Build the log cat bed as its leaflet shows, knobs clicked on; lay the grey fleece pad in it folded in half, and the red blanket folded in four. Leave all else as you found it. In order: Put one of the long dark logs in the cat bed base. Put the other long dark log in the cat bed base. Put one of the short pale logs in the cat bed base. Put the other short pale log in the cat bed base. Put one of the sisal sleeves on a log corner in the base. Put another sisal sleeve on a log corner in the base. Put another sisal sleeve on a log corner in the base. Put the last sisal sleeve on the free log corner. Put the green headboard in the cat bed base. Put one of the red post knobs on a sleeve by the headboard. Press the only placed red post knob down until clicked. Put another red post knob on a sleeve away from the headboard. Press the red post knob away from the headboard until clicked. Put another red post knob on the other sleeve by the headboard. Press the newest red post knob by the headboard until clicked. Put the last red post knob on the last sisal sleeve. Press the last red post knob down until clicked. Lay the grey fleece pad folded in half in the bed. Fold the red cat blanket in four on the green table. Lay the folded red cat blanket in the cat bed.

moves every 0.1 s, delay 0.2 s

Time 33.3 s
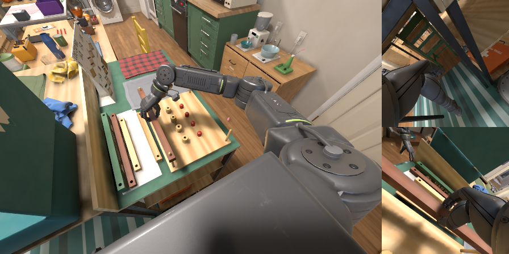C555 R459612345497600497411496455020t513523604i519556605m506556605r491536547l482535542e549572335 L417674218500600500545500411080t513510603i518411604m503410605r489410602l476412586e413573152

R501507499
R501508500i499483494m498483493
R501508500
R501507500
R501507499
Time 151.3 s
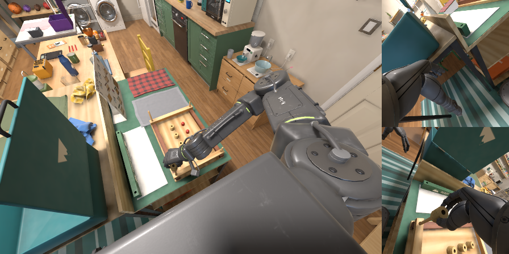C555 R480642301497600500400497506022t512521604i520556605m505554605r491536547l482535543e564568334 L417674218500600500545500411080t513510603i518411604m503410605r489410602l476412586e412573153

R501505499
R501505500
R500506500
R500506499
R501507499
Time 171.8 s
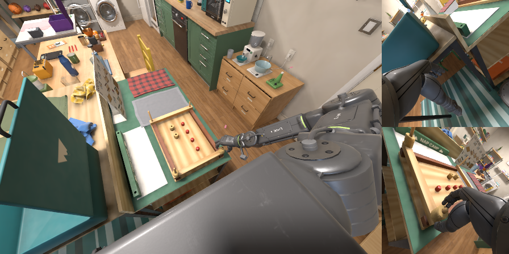C555 R543667332497600502412496548043t513511605i520567605m506567605r491534554l481533548e603564307 L417674218500600500545500411080t513510603i518411604m503410605r489410602l476412586e412573153

R501501500r500500501
R501497500
R501492500l500499501
R501485500
R501479500
R500476501
R498475502
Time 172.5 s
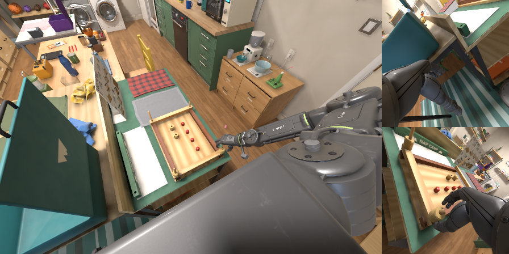C555 R543664333497600502412496548043t513511605i520567605m506567605r491534555l482533550e604562307 L417674218500600500545500411080t513510603i518411604m503410605r489410602l476412586e412573153

R493477504500501500500
R486480508500502500500
R477485513500503500500
R468488518499503500500
R459489523499504500500e482504522
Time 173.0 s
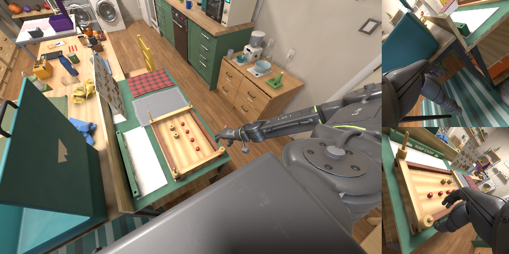C555 R540652335497600502413496549043t513511605i520567605m506567605r491534555l482533550e607555305 L416674218500600500545500411080t513510603i518411604m503410605r489410602l476412586e412573153

R453489528500504500500
R450489529500505500500
R448487530500505500500
R448486530500506500500
R448486531500505500500
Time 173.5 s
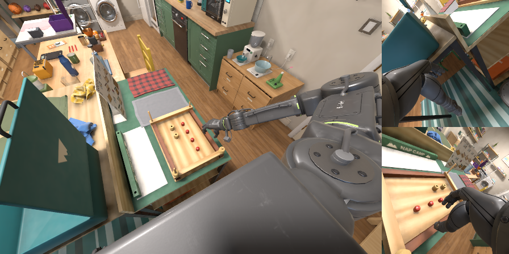C555 R523647346497600502416497554043t513511605i520567605m506567605r491534555l482533550e599557315 L417674218500600500545500411080t513510603i518411604m503410605r489410602l476412586e412574153

R448485531501505500500e459495530
R449485531501505500500e457493528
R449485531501505500500e454492526
R449486530500506501500e453492523
R449486530500505501500
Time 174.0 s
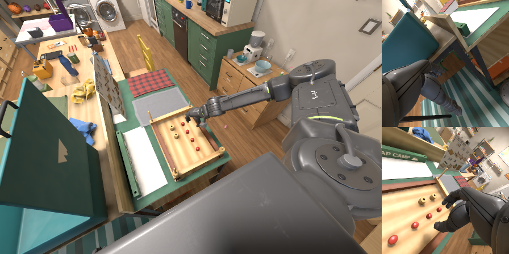C555 R501641360498600502420497561043t513511605i520567605m506567605r491534555l482533550e582556328 L417674218500600500545500411080t513510603i518411604m503410605r489410602l476412586e412574153

R450486530501505500500
R454486528501505500500
R458487525501504500500
R466490520501504500500
R473492516501503500500
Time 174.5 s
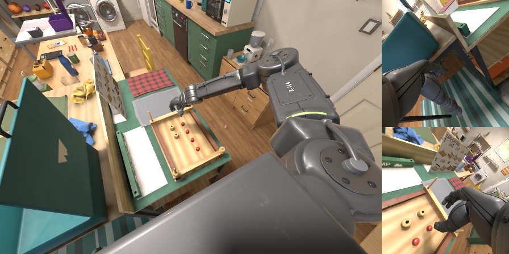C555 R480635373498600502425497566043t513511605i520567605m506567605r491534555l482533550e561554337 L417674218500600500545500411080t513510603i518411604m503410605r489410602l476412586e413573153

R481494511
R488496507500501501500
R494498503
R498500501
R500501500
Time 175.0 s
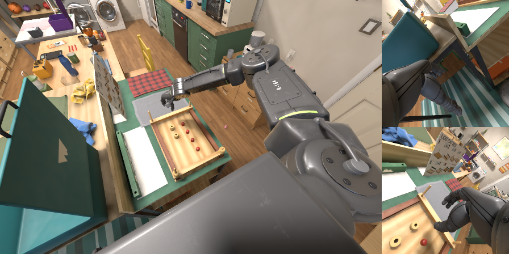C555 R470632379498600502428497569043t513511605i520567605m506567605r491534555l482533550e550553339 L417674218500600500545500411080t513510603i518411604m503410605r489410602l476412586e413573153

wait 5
R502501499
hold
hold
hold
L501502499
R501504499e499498501 L501505499e497500500
R501510499e499504501 L501511499e497506500
R501518499e500512500 L501518500e496514500
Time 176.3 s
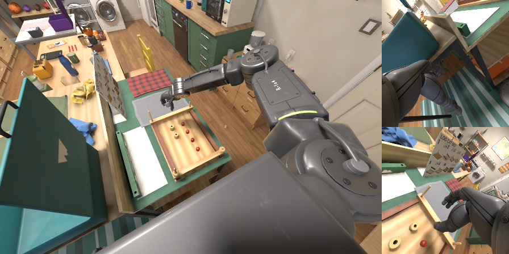C555 R470632380497600502428497569043t513511605i520567605m506567605r491534555l482533550e549553339 L417674218500600500545500411080t513510603i518411604m503410605r489410602l476412586e413573153

R501525499e500521500 L500525500e497521500
R501531499e500527500 L500532500e499526500
R501533499e500528500 L500534499e501528500
R501531499e500527500 L501532499e500526500
R501529499e500525500 L501529499e498524500
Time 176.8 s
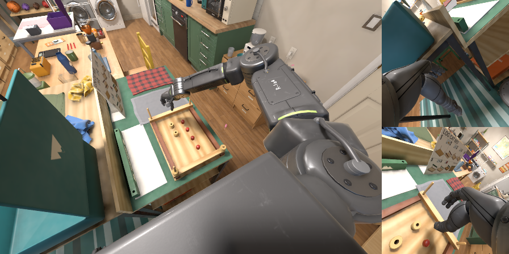C555 R470632380497600502428497569043t513511605i520567605m506567605r491534555l482533550e549552339 L417675218500600500545500411080t513510603i518411604m503410605r489410602l476412586e413574153

R501527499e500524500 L501527500e497523500
R501527499e500524500 L501528500e497523500
R501526500e501523500 L500526500e497522500
R501526500e501523500 L501526499e497521500
R501526500e500522500 L501526499e498521500
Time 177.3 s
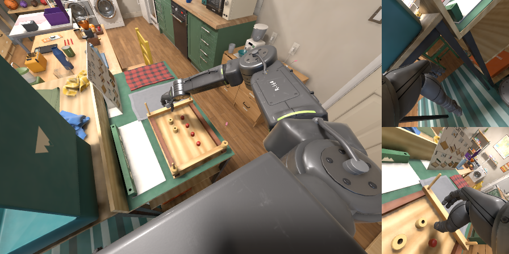C555 R470633379497600502428497569043t513511605i520567605m506567605r491534555l482533550e548553339 L417676218500600500545500411080t513510603i518411604m503410605r489410602l476412586e414575153

R500524499e500521500 L501525499e498520500
R500522499e500519500 L500523499e497519500
R501523499e501520500 L500524499e497519500
R501523499e501520500 L500524499e497519500
R501523499e501520500 L501523500e497519500
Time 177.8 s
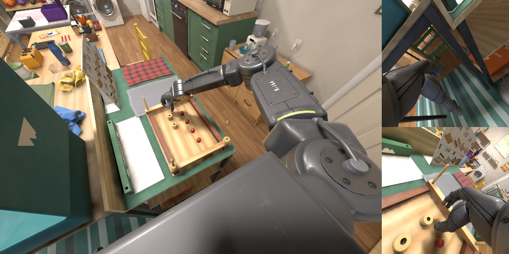C555 R470633380497600502428497569043t513511605i520567605m506567605r491534555l482533550e548554339 L417676218500600500545500411080t513510603i518411604m503410605r489410602l476412586e414575153

R501523499e500520500 L501524500e497519500
R501522499e501519500 L501522500e496518500
R501518500e502516501 L501518499e494514499
L501511499e493507499
hold
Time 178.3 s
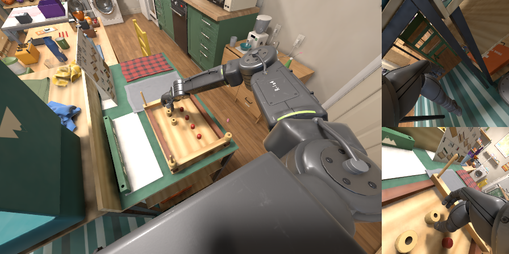C555 R470633379497600502428497569043t513511605i520567605m506567605r491534555l482533550e548554339 L417676218500600500545500411080t513510603i518411604m503410605r489410602l476412586e414575153

hold
hold
hold
R500503499
R500505499
R500507499
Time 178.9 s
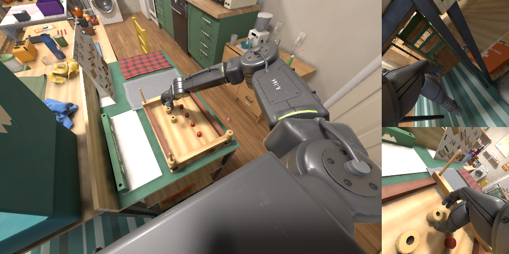C555 R470631380497600502428497569043t513511605i520567605m506567605r491534555l482533550e549552339 L417674218500600500545500411080t513510603i518411604m503410605r489410602l476412586e412573153

R500507499
R500507499
R500506499
R500507499501500500500
R500507499
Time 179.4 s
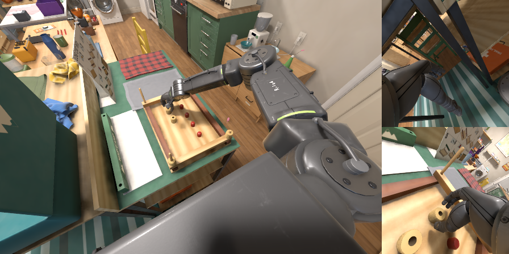C555 R470634379497600502428497569043t513511605i520567605m506567605r491534555l482533550e548553339 L417674218500600500545500411080t513510603i518411604m503410605r489410602l476412586e412573153

R500507498
R500506499
R501505499
hold
hold
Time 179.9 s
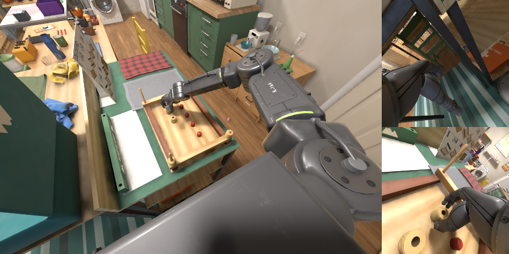C555 R469636379498600503428496569043t513511605i520567605m506567605r491534555l482533550e547555339 L417674218500600500545500411080t513510603i518411604m503410605r489410602l476412586e412573153

hold
Rt500502500i500498500m500498500
Rt500505500i500495500m500495500
Ri500495500
Rt500505500i500495500m500495500
Rt500505500i500494500m500495500
Rt500505500i500494500m500495500
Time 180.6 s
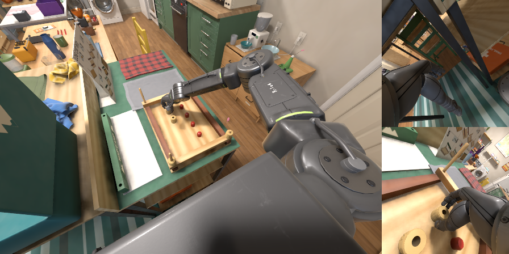C555 R469636379497600503428496569035t513515605i520563605m506563605r491534555l482533550e547556339 L417674218500600500545500411080t513510603i518411604m503410605r489410602l476412586e412573153

Rt500505500i500494500m500495500
Rt500500499i500499500m500495500
Rt500503499i499497499m500499499
Rt501513497i499494498m499496498r500500499l500500499
Rt502522494i498490497m499493497r500500497l501500498
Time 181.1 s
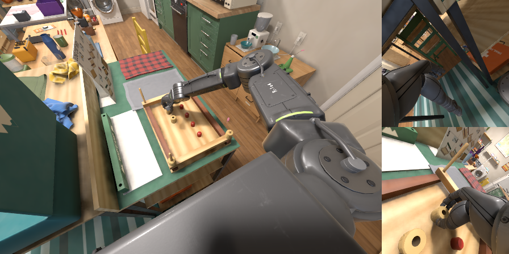C555 R469636379497600503428496569026t513518605i521557606m506557606r491534555l482533550e547556339 L417674218500600500545500411080t513510603i518411604m503410605r489410602l476412586e412573153

Rt502525492i498488496m499491496
Rm500491497l501501498
Rt503522493i498487496r500500498l501500498
Rr500500498
Rr500500498l500500498
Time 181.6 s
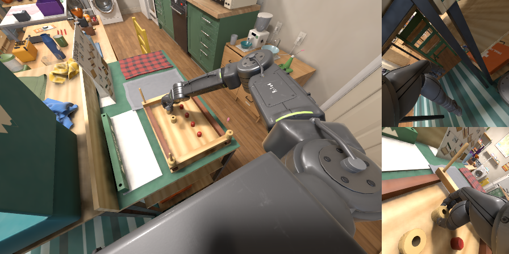C555 R469636379498600503428496569022t512521604i520557605m505555604r491534553l482533548e547556339 L417674218500600500545500411080t513510603i518411604m503410605r489410602l476412586e412573153

hold
Rr500500498l500500498
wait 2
R500497499r500501498l500501499
R500492499
R500484499
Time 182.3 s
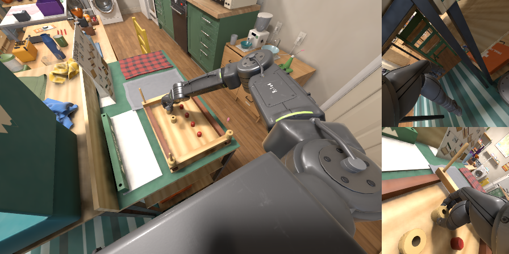C555 R469636379498600503428496569022t512521604i520557605m505555605r492534549l482533544e547556339 L417674218500600500545500411080t513510603i518411604m503410605r489410602l476412586e412573153

R501478499
R501469500e507475501
R501462500e507471501 Le497496500
R501453500e510465499
R500447499
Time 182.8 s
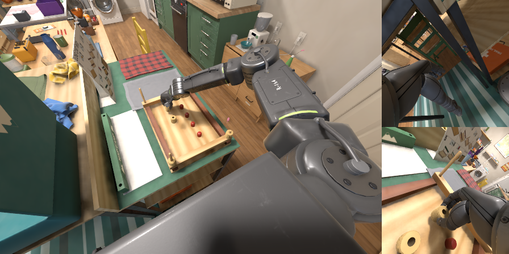C555 R469629379497600503428496569022t512521604i520557605m505555605r492535548l482534543e549551339 L417674218500600500545500411080t513510603i518411604m503410605r489410602l476412586e413573153

R496441500
R489440501
R475447506
R461458509
R450474512e452491499
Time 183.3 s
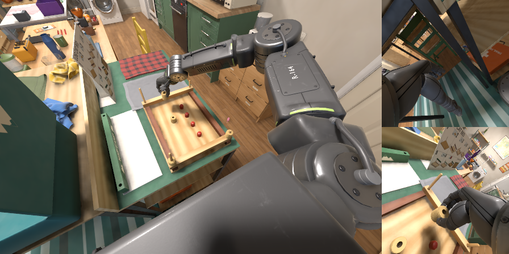C555 R468606380497600503428496569022t512521604i520557605m505555605r492535548l482534543e552538339 L417674218500600500545500411080t513510603i518411604m503410605r489410602l476412586e412573153

R447487513e445500498
R451496512e447506496
R457500510e452510494
R466501508e460510493
R474502506
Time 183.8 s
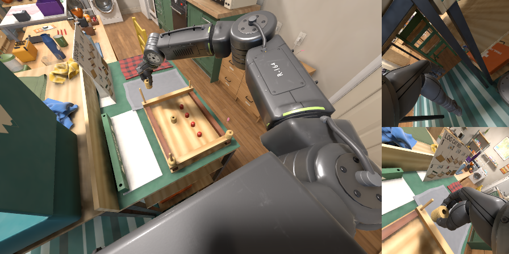C555 R449595385498600502427497569022t512521604i520557605m505555605r492535548l482534543e534536338 L417674218500600500545500411080t513510603i518411604m503410605r489410602l476412586e413574153

R483506504
R490508503
R496510502
R500510501
hold
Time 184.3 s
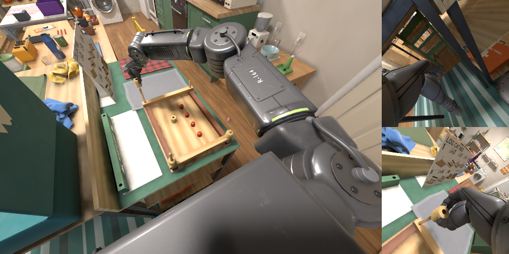C555 R438596388498600502427497569022t512521604i520557605m505555605r492535548l482534543e521540336 L417674218500600500545500411080t513510603i518411604m503410605r489410602l476412586e413573153

hold
hold
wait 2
R502502499
hold
R502503499
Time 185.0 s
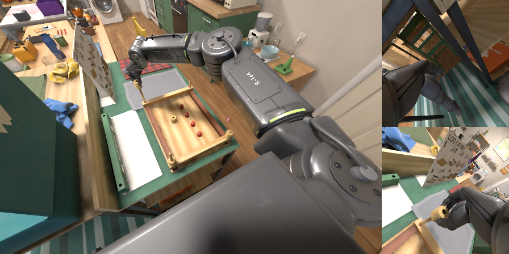C555 R437598388498600503428496569022t512521604i520557605m505555605r492535548l482534543e520542336 L417674218500600500545500411080t513510603i518411604m503410605r489410602l476412586e413573153

R502504500
R502504500
R502505500
R502504499t502522493r500501499l500501499
R502505499
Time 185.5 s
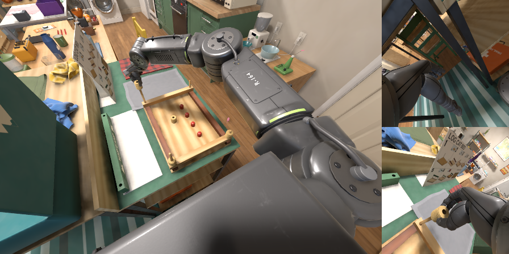C555 R437600388498600503428496569022t512521604i520557605m505555605r492535548l482534543e520542336 L417674218500600500545500411080t513510603i518411604m503410605r489410602l476412586e413573153

R501504499
R501505499
R501505500
R502506500
R502507500
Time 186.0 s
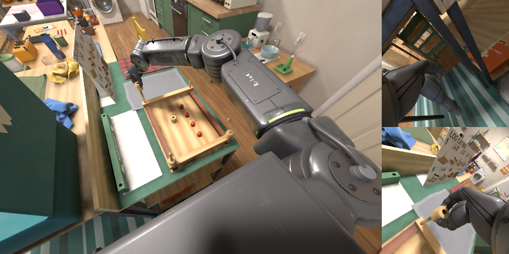C555 R437601388498600503428496569022t512521604i520557605m505555605r492536547l482535542e520543336 L417674218500600500545500411080t513510603i518411604m503410605r489410602l476412586e413573153

R502507499
R501508499
R501508499
R501508499
R501507499
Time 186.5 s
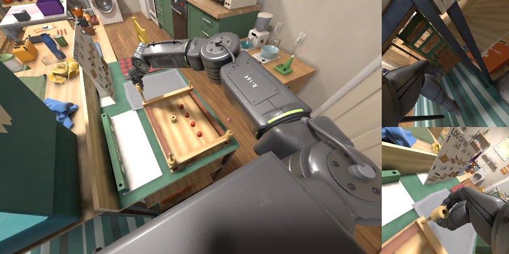C555 R437604388498600503428496569022t512521604i520557605m505555605r492536547l482535542e520545336 L417674218500600500545500411080t513510603i518411604m503410605r489410602l476412586e413573153

R502507499
R502508500
R502508500
R501508500
R501508499
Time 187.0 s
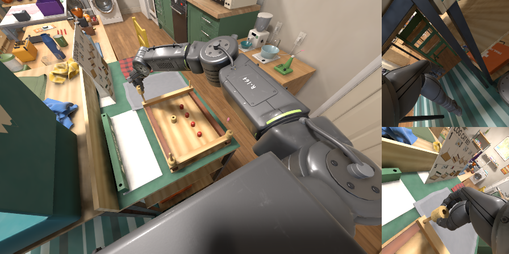C555 R437607388498600503428496569022t512521604i520557605m505555605r492536547l482535542e519547336 L417674218500600500545500411080t513510603i518411604m503410605r489410602l476412586e413573153

R501508499
R502507500
R502507500
R502507500
R501508499
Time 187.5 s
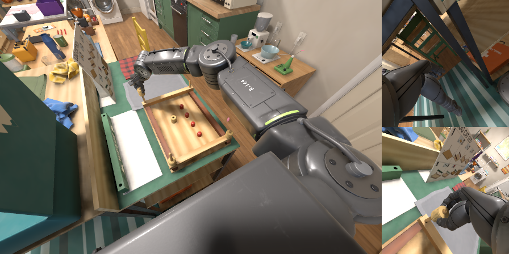C555 R437610388498600503428496569022t512521604i520557605m505555605r492536547l482535542e519549336 L417674218500600500545500411080t513510603i518411604m503410605r489410602l476412586e413573153

R501508499
R501508499
R502508499
R502508500e498499499
R502508500
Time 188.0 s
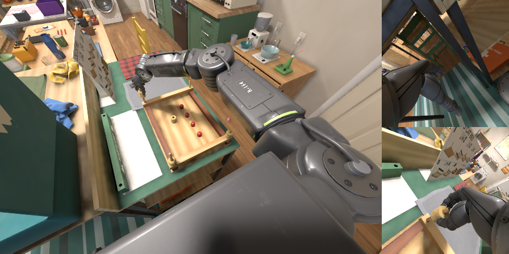C555 R437613388498600503428496569022t512521604i520557605m505555605r492536547l482535542e518551335 L417674218500600500545500411080t513510603i518411604m503410605r489410602l476412586e413573153

R501507500
R501507499
R501508499
R502508499
R502508499
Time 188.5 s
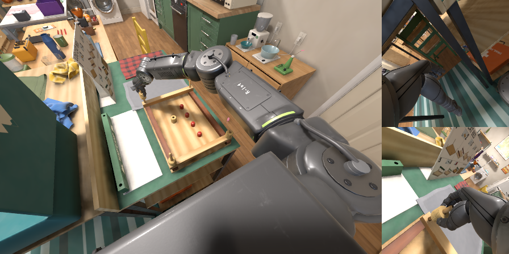C555 R438616388497600503428496569022t512521604i520557605m505555605r492536547l482535542e517552335 L417674218500600500545500411080t513510603i518411604m503410605r489410602l476412586e413573153

R501506500
R501506500
R501505500
R502505499
R502505499
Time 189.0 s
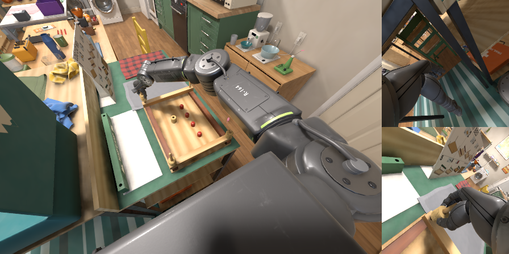C555 R437619388498600503428496569022t512521604i520557605m505555605r492536547l482535542e517554334 L417674218500600500545500411080t513510603i518411604m503410605r489410602l476412586e413573153

hold
R501503500
hold
hold
hold
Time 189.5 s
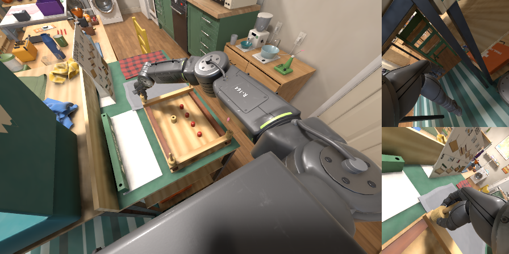C555 R438621388498600503428496569022t512521604i520557605m505555605r492536547l482535542e516555334 L417674218500600500545500411080t513510603i518411604m503410605r489410602l476412586e413573153

Rt502516495i499490497m500493497
Rt501506499i500496499m500498499
Rt500499500i500501500m500501500
Rt500499500
Rt500499500i499502500m500502500
Rt500498500i500502500m500502500
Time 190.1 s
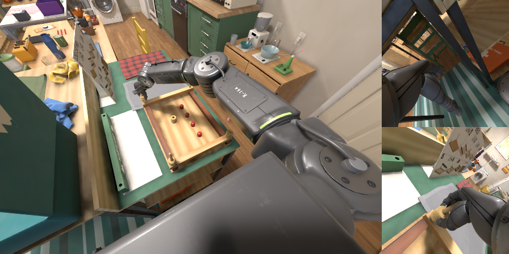C555 R437621388498600503428496569024t512520604i520558605m505556605r492536547l482535542e516555334 L417674218500600500545500411080t513510603i518411604m503410605r489410602l476412586e413573153

Rt500495500i500506500m500506500r500499501l500500501
Rt501493500i500508500m500509500r500498503
Ri500506500r500499505l500499503
Rl501497504
Rr500500502l501499505
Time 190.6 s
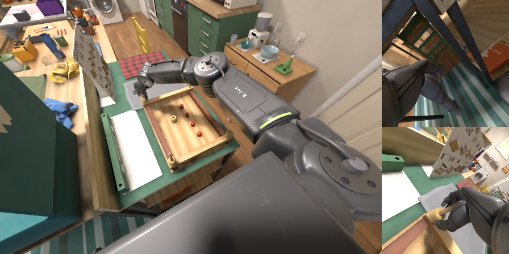C555 R437621388498600503428496569036t512515604i520564605m505563605r492535548l481535543e516555334 L417674218500600500545500411080t513510603i518411604m503410605r489410602l476412586e413573153

Rr500500502
hold
Rr500500502l500500502
Rr500500502
hold
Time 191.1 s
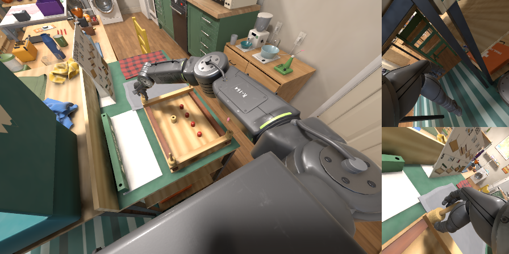C555 R437621388498600503428496569042t513512604i520567605m505567605r492534554l482533549e516555334 L417674218500600500545500411080t513510603i518411604m503410605r489410602l476412586e413573153

R502500499r500500501
R502496499
R502491499
R501484500
R501477500
R501471500
R501468499
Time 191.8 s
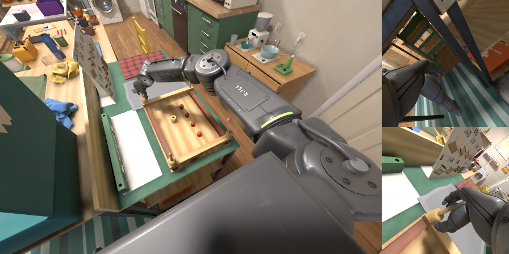C555 R438619388498600503428496569042t513512604i520567605m505567605r492534555l482533550e517553335 L417674218500600500545500411080t513510603i518411604m503410605r489410602l476412586e413573153

R501466499e505477502
R502467498e505476502
R508471496
R516477491500501500500
R528489484500502500500
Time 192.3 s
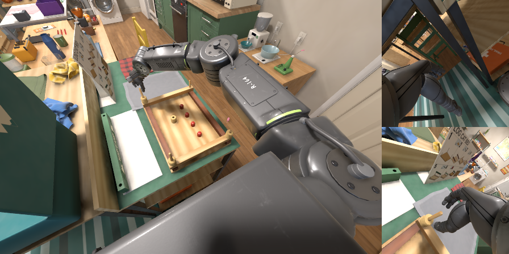C555 R437605388498600503428496569042t513512604i520567605m505567605r492534555l482533550e520545336 L417674218500600500545500411080t513510603i518411604m503410605r489410602l476412586e413573153

R539498478
R547505473499502500500e550478505
R552508470499502500500e553482503
R554510468499503500500
R554512467
